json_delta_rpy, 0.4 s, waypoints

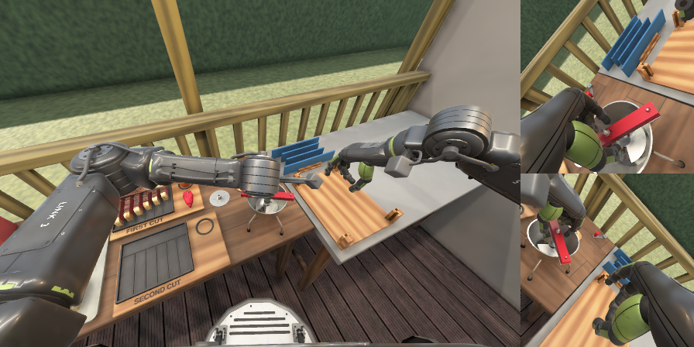R 399 -227 215, 0 0 -100, 82 57 0, 27, tips 15 22 124, 21 94 126, 6 33 110, -12 70 122, -28 72 109. L 422 -31 142, 4 0 -100, -100 9 -4, 20, tips 15 -23 124, 15 -71 125, 6 -43 74, -10 -41 64, -21 -39 59. Base. Camera 102 -3 559, 69 -1 -72, -2 -100 0

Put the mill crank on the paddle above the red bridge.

{"right": {"position": {"x": 0.0, "y": -0.1, "z": 0.0}, "grip": 0.27, "thumb": {"thumb_x": -0.1, "thumb_y": 0.0, "thumb_z": 0.0}, "index": {"index_x": 0.0, "index_y": 0.1, "index_z": 0.0}, "middle": {"middle_x": -0.1, "middle_y": 0.3, "middle_z": 0.3}, "ring": {"ring_x": 0.0, "ring_y": 0.5, "ring_z": 0.1}, "little": {"little_x": 0.3, "little_y": 0.6, "little_z": -0.2}}, "left": {"position": {"x": 0.0, "y": 0.4, "z": 54.3}, "thumb": {"thumb_x": 0.0, "thumb_y": -0.6, "thumb_z": 0.0}, "index": {"index_x": -0.1, "index_y": 0.0, "index_z": -0.1}, "middle": {"middle_x": 0.0, "middle_y": -0.2, "middle_z": 0.4}, "ring": {"ring_x": 0.0, "ring_y": 1.1, "ring_z": 1.9}, "little": {"little_x": 0.3, "little_y": 0.0, "little_z": 0.2}}}
